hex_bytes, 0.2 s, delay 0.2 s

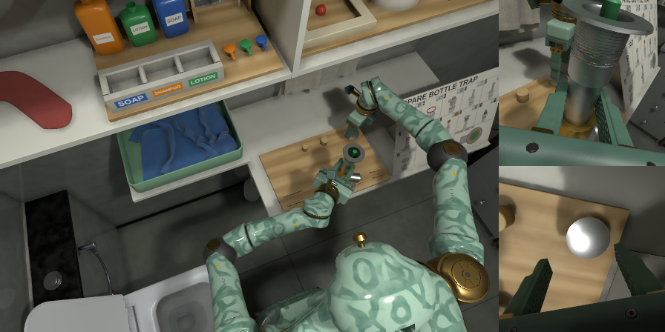R 378 1022 639, 1 100 -1, 70 0 71, 70. L 291 914 435, 56 24 80, 82 1 -57, 31. Base. Camera 1898, -1 90 43, 100 1 0

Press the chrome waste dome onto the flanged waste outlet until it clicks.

8008008008008008005C3800800800800800800CE6800800800
